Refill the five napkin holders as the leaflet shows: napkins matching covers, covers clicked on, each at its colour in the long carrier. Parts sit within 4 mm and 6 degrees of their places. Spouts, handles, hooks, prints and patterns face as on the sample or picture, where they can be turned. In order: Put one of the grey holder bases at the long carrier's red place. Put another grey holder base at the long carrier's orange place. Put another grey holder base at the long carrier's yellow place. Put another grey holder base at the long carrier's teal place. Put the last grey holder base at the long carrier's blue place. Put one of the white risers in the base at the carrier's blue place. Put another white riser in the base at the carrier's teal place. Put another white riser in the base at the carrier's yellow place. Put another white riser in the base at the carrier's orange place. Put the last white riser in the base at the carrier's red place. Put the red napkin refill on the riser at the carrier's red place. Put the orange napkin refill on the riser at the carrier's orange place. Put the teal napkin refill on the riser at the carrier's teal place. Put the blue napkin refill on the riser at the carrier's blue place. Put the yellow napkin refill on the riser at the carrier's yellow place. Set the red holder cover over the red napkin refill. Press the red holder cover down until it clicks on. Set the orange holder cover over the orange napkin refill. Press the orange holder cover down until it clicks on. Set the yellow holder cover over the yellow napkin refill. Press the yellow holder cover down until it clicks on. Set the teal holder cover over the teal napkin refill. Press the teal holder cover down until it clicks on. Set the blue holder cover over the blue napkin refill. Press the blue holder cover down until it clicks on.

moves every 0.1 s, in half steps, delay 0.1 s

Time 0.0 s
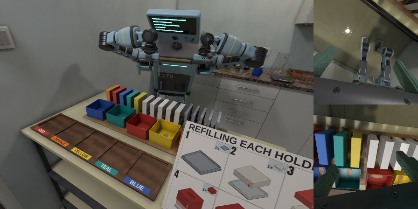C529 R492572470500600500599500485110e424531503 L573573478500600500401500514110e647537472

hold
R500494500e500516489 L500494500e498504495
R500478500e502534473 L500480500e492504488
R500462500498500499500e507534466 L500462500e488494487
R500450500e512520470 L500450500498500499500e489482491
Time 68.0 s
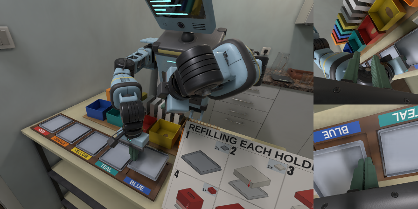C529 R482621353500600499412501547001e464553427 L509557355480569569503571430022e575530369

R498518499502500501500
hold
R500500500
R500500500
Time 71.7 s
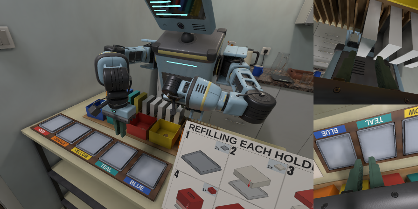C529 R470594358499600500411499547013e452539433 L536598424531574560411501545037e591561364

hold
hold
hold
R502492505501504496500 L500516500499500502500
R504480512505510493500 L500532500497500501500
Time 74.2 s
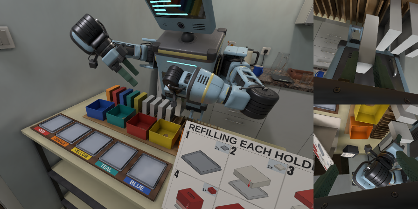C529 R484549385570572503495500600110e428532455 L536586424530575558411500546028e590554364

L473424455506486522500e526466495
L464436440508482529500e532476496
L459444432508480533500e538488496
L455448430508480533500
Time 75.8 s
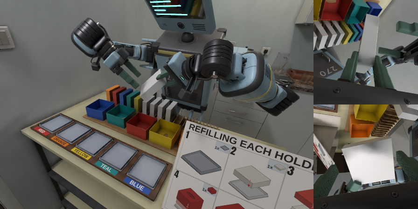C529 R485550385571571503497500600110e427533455 L506547376445553565429429498028e602551362

hold
hold
R508506501502498501500
R514512502504496500500
R519516501506494500500
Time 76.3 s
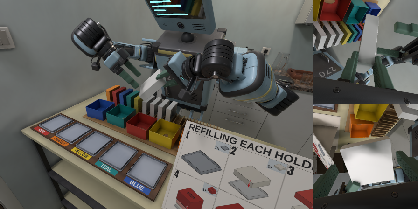C529 R485550385571571503496499600110e428533455 L506547376445553565429429498028e602551362

R517516500506494500500
R513510501
R506506500502498501500
R508508501
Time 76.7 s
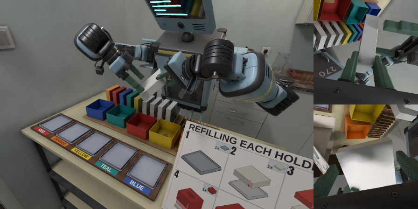C529 R489553385570570509493495600110e430534452 L506547375445553565429429498028e602551362

R513512501
R509510504
R502504505
R501504503496506500500
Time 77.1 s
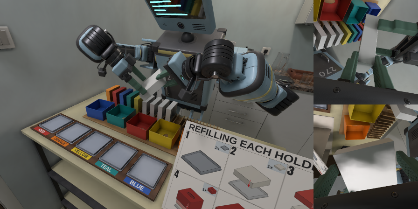C529 R491555385570571509492495600110e430535452 L506547376445553565429429498028e602551362

R506506502489510500500
R508506501
R507506499
R506506496
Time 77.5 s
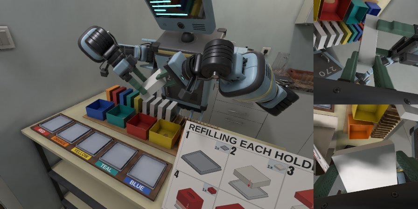C529 R492556386570571503497500600110e427535455 L506547376445553565429429498028e602551362

hold
hold
R499500502500502500494
hold
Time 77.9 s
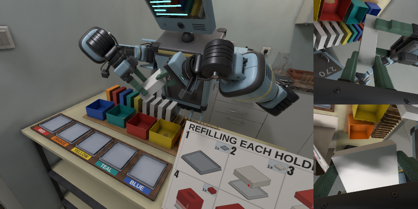C529 R492557386570571503496500600110e427536454 L506547376445553565429429498028e602551362

hold
hold
R500500500500500500495 L500500500500498500510
hold
hold
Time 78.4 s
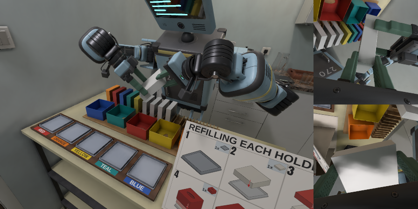C529 R492557386570571503497500600107e427536455 L506547376445553565429429498031e602551362

hold
L503496497
L511490489
L520480478
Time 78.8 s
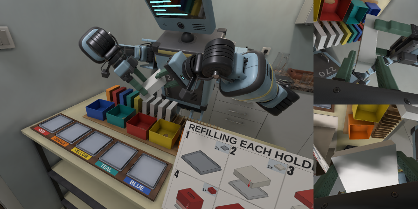C529 R492557386570571502497500600107e427536455 L507547375445553565429429497038e603551362

L529472464
L532470463
L525476471499502502500
R500504496501502503500 L513486484
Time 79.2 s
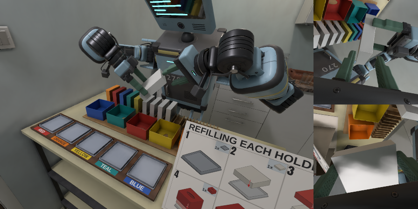C529 R492557386570571502497500600107e427536455 L513541368445553564429429497038e604548362

R501512487502504505500 L505496493
R502528475503508514500 L502504505499500497500
R503546460504514523500 L503514519498502495500
R502556451506520528500 L505528541492506488500
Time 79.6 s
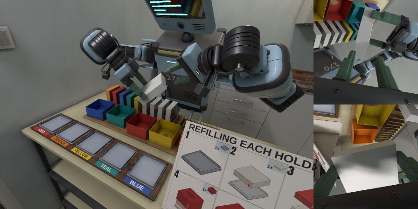C529 R492561382565576501502498600107e429535453 L514541368446554565429430499038e605547362

R502562447507522531500 L508546566486508481500e513498501
R500566446508522533500 L511558584484512476500e511494500
R501572444507520535500 L514564594483514474500
R501580444506520533500 L514568594481514473500
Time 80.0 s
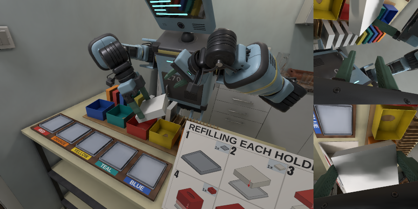C529 R493575371545589497518494598107e437532445 L516551383459567562420441511038e607547362

R500584446506522533500 L513566591480512475500
R499590448506522533500 L514572590482512475500
R501592449506520533500 L513576585484512476500
R501590455507518531500 L513580581484512476500
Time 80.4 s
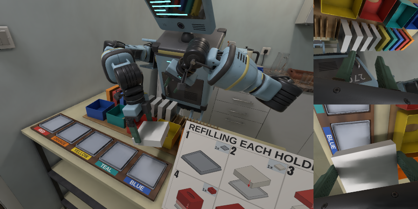C529 R492593359522598497534495594107e451535434 L519566402478581555412459526038e603547362

R501590466505516526500 L512582578484512476500
R499586480503514520500 L512582578484512476500e444504505
R499580493503510514500 L510582577485512479500e438504510
R498564499503506510500 L511578569485510479500
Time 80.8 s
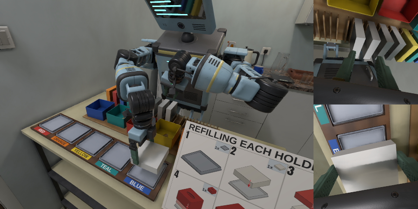C529 R492612353504600499545499589107e466543426 L522584419498589545410479537038e593548363

R497546501501504507500 L511570554485510479500
R500524500 L508556533486510481500
R500508500 L505540515490508487500
L503524503493504491500
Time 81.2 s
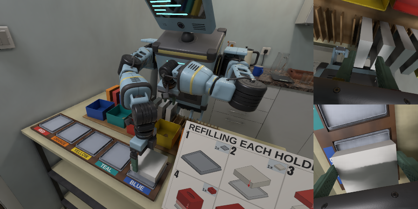C529 R492620353500600500547500588107e471549425 L524598429514593535411496546038e580550366

hold
hold
hold
R495508502 L502516501
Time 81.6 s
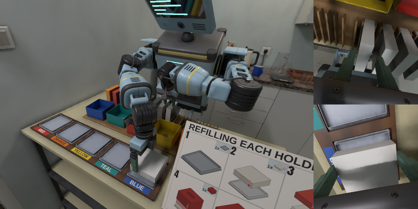C529 R492620353500600500547500588107e471549425 L524600430517593533411500546038e577551367

R492516503501500503500 L502532501
R492522503 L502540501501500498500
R495522502 L500540500
R496522500 L500534500
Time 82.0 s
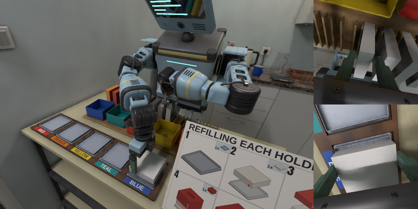C529 R491624353499600501547500588107e471550425 L524606430518593533411500547038e577554367

R498518499 L498522499
R502510501 L498510499
R502506501
hold
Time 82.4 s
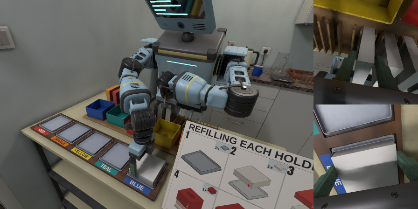C529 R490627353499600500547500588107e471552425 L524610430518593533412500547038e577557367

hold
hold
L500500500500500500487
hold
hold
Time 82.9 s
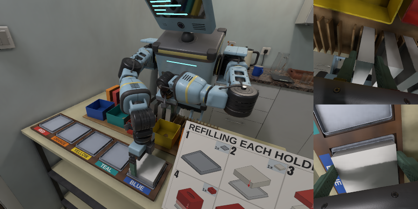C529 R490627353499600500547501588107e471552425 L524610430518593533412500547029e577557367

L500500500500500500495
R500502500502500501510
hold
hold
hold
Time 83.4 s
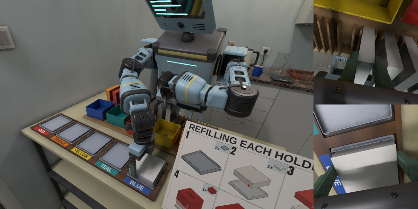C529 R490627353499600501547500588110e471553425 L524610430518593533412500547028e577557367

L500492500
L500478500
R500492500 L502454501
R500482500 L502428501
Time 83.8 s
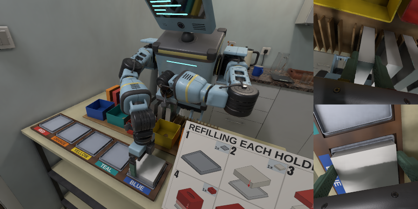C529 R490627353499600501547500588110e472553425 L524608430518593533411500547028e577556367

R500464500 L500408500e500442496
R499444502 L500394500
R497426501 L502394490501498503500
R500416500 L504402474503496510500
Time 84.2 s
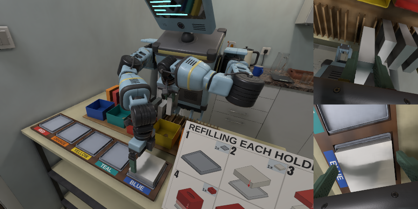C529 R490620353499600501547500588110e469548425 L524590430517593533411500546028e577545367

R503412503499496497500 L508416449506490517500
R508404507497492490500e475440514 L508430426507484525500
R511400515495488481500 L508440411508482529500
R516396524494484472500 L508442404507480531500
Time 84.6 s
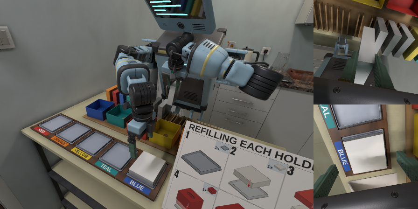C529 R491601354502600499545500589110e465537427 L525571419503593537409488540028e589538364

R519396529494482467500 L507446403506480533500
R521394528495480465500 L507454402506480533500
R523398529495480465500 L508462400509478532500e584516506
R520404530492480467500 L508468400508478533500e576520509
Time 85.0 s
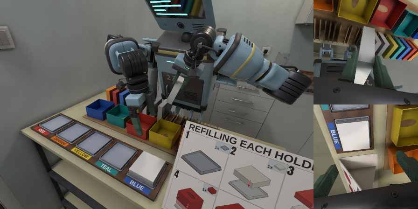C529 R495578360524597496532496595110e454528434 L527559399476588540410464525028e610541363

R520412532492478467500 L510470400506480533500e571524511
R520416532494478467500 L509472402506480533500e558520512
R520420530494480467500 L507472408507480531500
R520426530494480467500 L508474417507482526500
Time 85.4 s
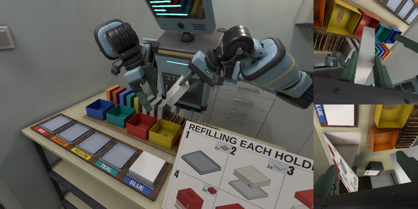C529 R500559366548588497516495599110e447525439 L529553377449577539419442509028e625545365

R524448527493480469500 L506478436505486519500
R531476519493484474500 L504484458503492514500
R532502511497488480500 L501490477501496509500
R528512505499492487500
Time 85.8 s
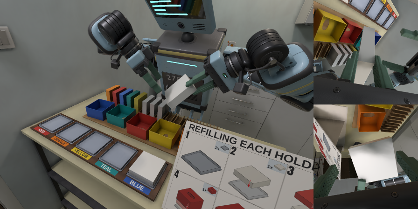C529 R505547372566575500501499600110e443527441 L530548363434566536429430499028e630548367

R519514501499496493500
R508506501500498496500
R502502501
R500500500500500500500
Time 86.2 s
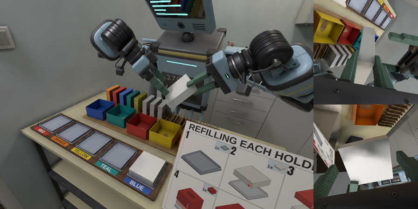C529 R509549372571571502497500600110e443531440 L530548362433565535430429498028e630548367

hold
R503504499502498501500
R509510499504496501500
R516518498504496501500
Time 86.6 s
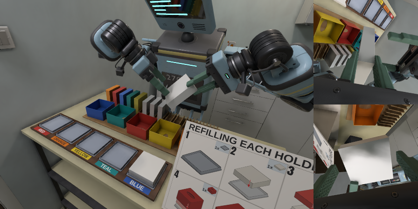C529 R510550372571571504496499600110e443531440 L530548362433565535430429498028e630548367

R519520497506494502500
R516516498
R509508499502498501500
R504508500
